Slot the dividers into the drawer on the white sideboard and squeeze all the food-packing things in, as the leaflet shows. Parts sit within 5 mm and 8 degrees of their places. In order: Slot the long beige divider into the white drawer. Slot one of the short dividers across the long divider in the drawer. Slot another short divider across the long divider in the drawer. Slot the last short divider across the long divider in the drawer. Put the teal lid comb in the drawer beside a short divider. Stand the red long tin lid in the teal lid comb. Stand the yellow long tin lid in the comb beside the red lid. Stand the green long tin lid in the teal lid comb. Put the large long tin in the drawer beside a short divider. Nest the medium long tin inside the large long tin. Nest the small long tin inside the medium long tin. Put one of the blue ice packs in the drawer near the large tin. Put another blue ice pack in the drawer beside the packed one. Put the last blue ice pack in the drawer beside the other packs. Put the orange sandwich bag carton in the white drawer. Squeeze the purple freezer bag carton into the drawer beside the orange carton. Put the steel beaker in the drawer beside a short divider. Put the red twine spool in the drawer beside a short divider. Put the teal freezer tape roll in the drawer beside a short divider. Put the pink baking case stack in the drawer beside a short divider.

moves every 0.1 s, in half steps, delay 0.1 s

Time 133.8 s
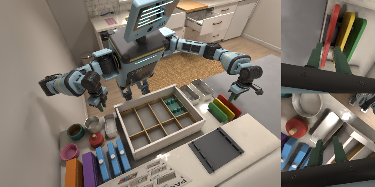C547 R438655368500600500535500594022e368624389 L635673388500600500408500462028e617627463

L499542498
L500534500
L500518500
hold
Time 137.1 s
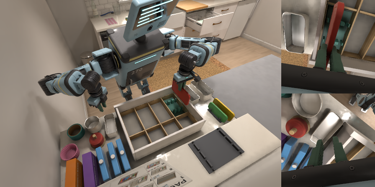C547 R438655368500600500535500594022e368624389 L554656400500600500408500462009e610613454

L500550500
L500532500
hold
L500500500
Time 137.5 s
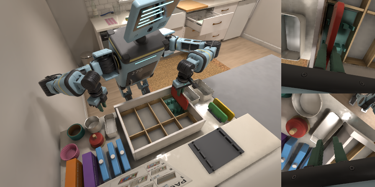C547 R438655368500600500535500594022e368625389 L554667400500600500408500462009e611618454

hold
L500502500
L500510500
L500520500
L500522500
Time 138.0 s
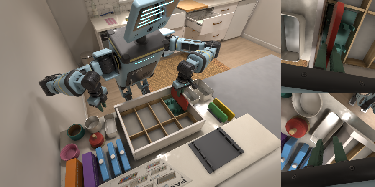C547 R438655368500600500535500594022e368625389 L554669400500600500408500462009e611619454

L500522500
L500526500
L500534500
L500538500
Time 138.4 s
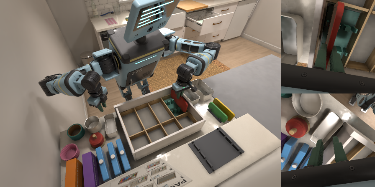C547 R438655368500600500535500594022e368625389 L554674400500600500408500462009e611622454

L500536500
L500522500
hold
L500502500
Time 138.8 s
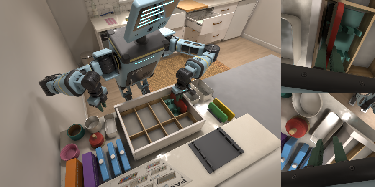C547 R438655368500600500535500594022e368625389 L554680400500600500408500462009e611625454

hold
L500502500500500500506
hold
hold
hold
